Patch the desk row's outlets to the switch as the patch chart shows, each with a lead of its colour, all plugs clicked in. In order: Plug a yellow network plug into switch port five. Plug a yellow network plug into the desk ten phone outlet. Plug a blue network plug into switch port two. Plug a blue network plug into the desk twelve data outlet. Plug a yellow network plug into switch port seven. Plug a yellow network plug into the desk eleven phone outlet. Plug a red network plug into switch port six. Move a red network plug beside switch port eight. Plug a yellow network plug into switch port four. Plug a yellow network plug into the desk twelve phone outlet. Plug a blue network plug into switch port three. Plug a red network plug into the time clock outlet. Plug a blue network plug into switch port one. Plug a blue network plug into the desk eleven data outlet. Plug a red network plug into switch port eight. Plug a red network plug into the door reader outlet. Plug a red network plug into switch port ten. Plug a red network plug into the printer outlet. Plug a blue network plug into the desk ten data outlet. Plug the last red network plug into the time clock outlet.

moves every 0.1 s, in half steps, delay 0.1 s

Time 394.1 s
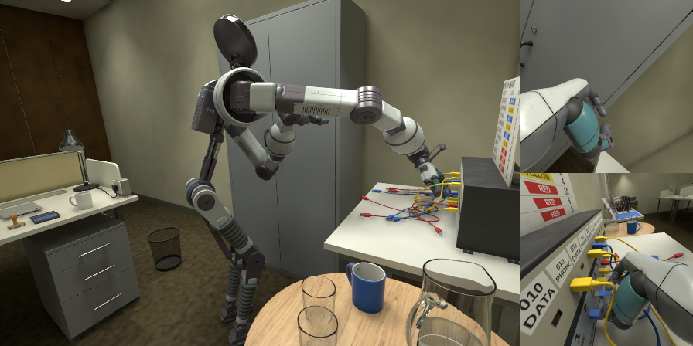C515 R690606504545577455429500430000t523543633i527572635m509555578e602507505 L587526589594534498498500400007t524461633i527422635m509446593e505593632

hold
hold
hold
R503502495
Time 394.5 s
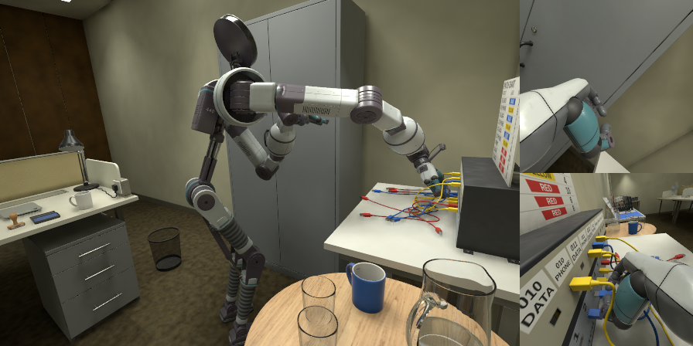C515 R689606505544578455429499429000t523543633i527572635m509555578e602507505 L587527589594534498498500400007t524461633i527422635m509446593e505593632

R506502495
R509502494
R510504492
R510504492
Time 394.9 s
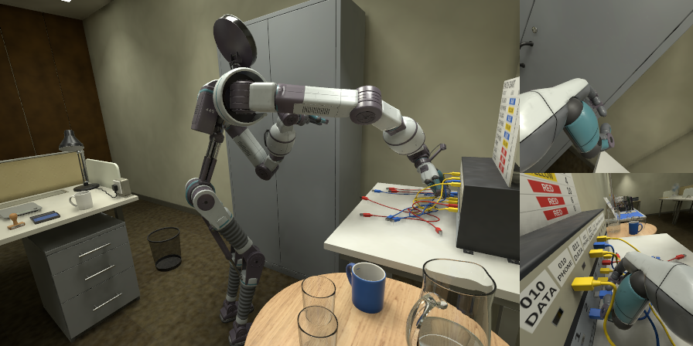C515 R690606504544578455430499429000t522544632i527572635m509555578e602507505 L586526589594534498498500400007t524461633i527422635m509446593e505593632

hold
hold
R501504498
hold
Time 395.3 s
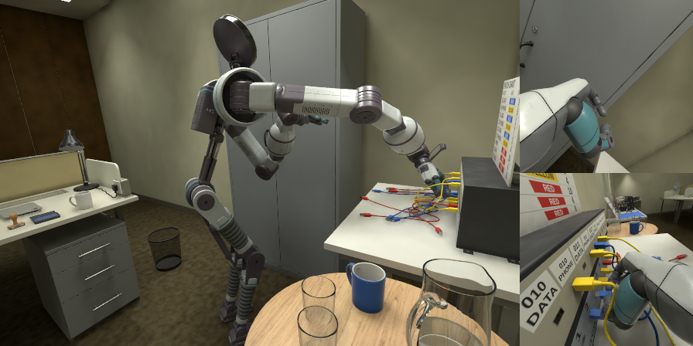C515 R690606504545577455430499429000t522544633i527572635m509555578e602507505 L587526589594534498498500400007t524461633i527422635m509446593e505593632

hold
hold
hold
hold
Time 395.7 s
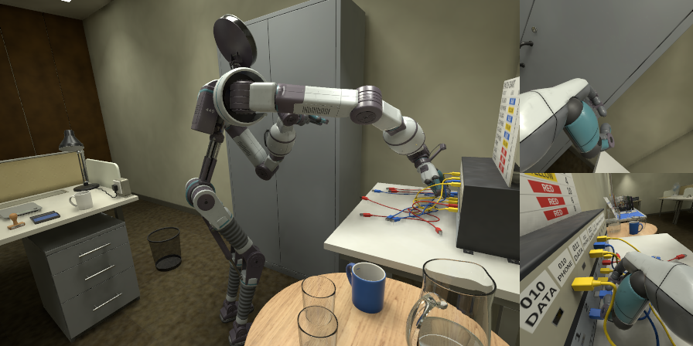C515 R690606504545577455430499429000t522544633i527572635m509555578e602507505 L587526589594534498498500400007t524461633i527422635m509446593e505593632

R505504493503502502500
R507502493508502506500
R509500491508500506500
Rt505519490i504481489
hold
